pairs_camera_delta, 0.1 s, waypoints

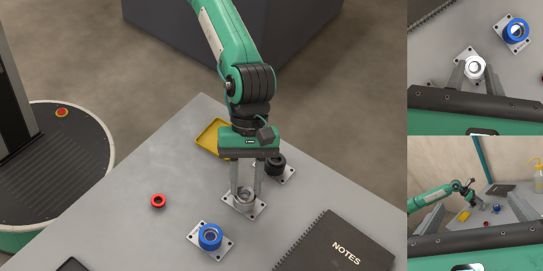R -329 -16 678, 99 2 12, 4 89 -44, 110. L 82 101 953, -1 93 37, -100 1 -5, 34. Camera 845, 4 -63 -77

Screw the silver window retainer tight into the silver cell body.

R: position x=+0 y=+1 z=+0 | L: position x=-1 y=+3 z=-1 rotation rx=-0.4 ry=+2.5 rz=+2.5 grip=-8
